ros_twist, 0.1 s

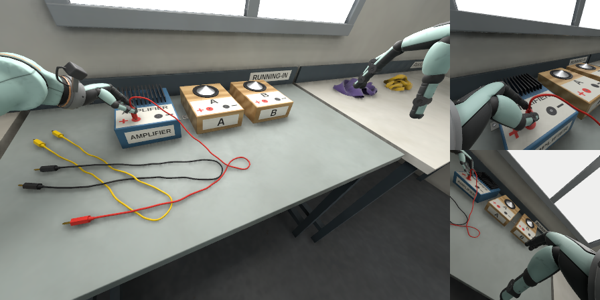R 430 -360 260, 0 0 -100, 100 0 0, 81, tips 13 -10 103, 18 89 104, 3 90 105. L 708 78 102, -1 -71 -71, -100 1 0, 3, tips 19 -28 104, 14 -48 107, 5 -37 53. Base. Head -17 25. Camera 258 -28 360, 67 -26 -69, -28 -96 10

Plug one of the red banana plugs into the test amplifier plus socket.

right_twist: {linear: {x: 0.000, y: 0.000, z: 0.000}, angular: {x: 0.00, y: 0.00, z: 0.00}}
right_gripper: {position: 0.081}
right_thumb: {thumb_x: 0.000, thumb_y: 0.000, thumb_z: 0.000}
right_index: {index_x: 0.000, index_y: 0.000, index_z: 0.000}
right_middle: {middle_x: 0.000, middle_y: 0.000, middle_z: 0.000}
left_twist: {linear: {x: 0.003, y: -0.002, z: 0.043}, angular: {x: 0.00, y: 0.00, z: 0.00}}
left_gripper: {position: 0.006}
left_thumb: {thumb_x: -0.012, thumb_y: 0.012, thumb_z: -0.001}
left_index: {index_x: -0.001, index_y: -0.023, index_z: -0.006}
left_middle: {middle_x: 0.000, middle_y: -0.008, middle_z: 0.012}
cmd_vel: {linear: {x: 0.000, y: 0.000}, angular: {z: 0.00}}
head: {pan: 0.00, tilt: 0.00}
